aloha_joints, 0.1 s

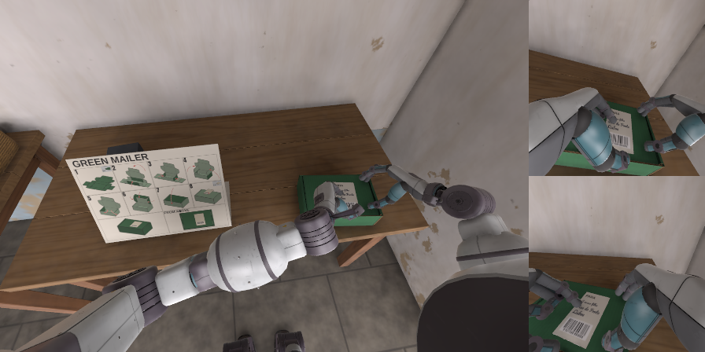R joints -18 34 25 119 67 -52 8, 451 -413 106, 16 51 -84, 99 -13 11, 81, tips 21 7 153, 29 108 155, 6 108 155. L joints 35 12 -76 114 -10 -68 113, 414 -314 113, 5 -74 -67, -99 -14 9, 43, tips 21 -15 153, 22 -101 155, 8 -55 93. Torso joints 554. Base. Camera 118 -10 743, 57 -8 -82, -14 -99 0
[0.611, 0.203, -1.332, 1.991, -0.174, -1.186, 1.968, 0.36, 0.021, -0.015, 0.153, 0.022, -0.101, 0.155, 0.008, -0.055, 0.093, -0.316, 0.592, 0.429, 2.073, 1.171, -0.916, 0.135, 0.68, 0.021, 0.007, 0.153, 0.029, 0.108, 0.155, 0.006, 0.108, 0.155, 0.554, 0.000, 0.000, 0.000]

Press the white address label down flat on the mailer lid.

[0.613, 0.203, -1.331, 1.988, -0.170, -1.184, 1.967, 0.36, 0.021, -0.015, 0.153, 0.022, -0.101, 0.155, 0.008, -0.055, 0.093, -0.311, 0.596, 0.421, 2.064, 1.172, -0.923, 0.139, 0.68, 0.021, 0.007, 0.153, 0.029, 0.108, 0.155, 0.005, 0.109, 0.156, 0.554, 0.000, 0.000, 0.001]
